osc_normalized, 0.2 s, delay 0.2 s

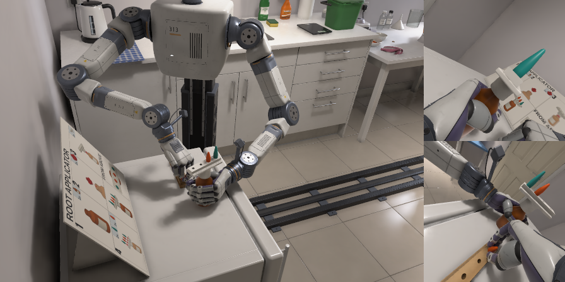R 485 75 881, 0 0 -100, 53 85 0, 9, tips 15 32 124, 24 55 126, 7 59 125, -10 40 66, -21 39 59. L 575 118 921, 28 -96 -6, -96 -28 -4, 0, tips 16 -35 121, 20 -54 122, 5 -45 120, -12 -48 119, -27 -62 108. Base. Camera 1333 311 1638, -81 -14 -57, -19 98 3

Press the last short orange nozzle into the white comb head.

[0.002, 0.000, 0.004, 0.000, 0.000, 0.000, 1.00, 0.005, 0.017, -0.007, 0.000, -0.011, -0.006, 0.003, -0.008, -0.007, 0.000, 0.002, -0.018, -0.002, 0.000, -0.019, 0.000, 0.000, 0.000, 0.000, 0.000, 0.000, 1.00, -0.007, 0.003, 0.001, 0.000, 0.000, 0.000, 0.000, 0.000, 0.000, 0.000, 0.000, 0.000, -0.009, -0.003, 0.001, 0.000, 0.000, 0.000]
